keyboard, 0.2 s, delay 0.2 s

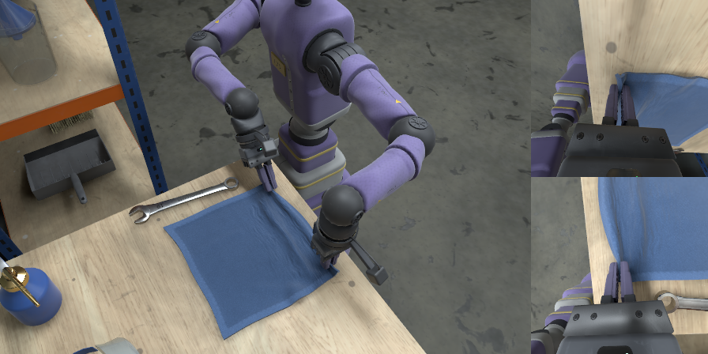R 9 739 576, 31 79 -53, -86 0 -52, 4. L 118 742 399, -1 100 0, -86 0 -51, 5. Camera 1661, 0 78 63, 100 0 0

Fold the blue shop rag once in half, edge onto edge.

R> d4 r34 w3 k1 j1 x2 L> d4 r34 w4 z2
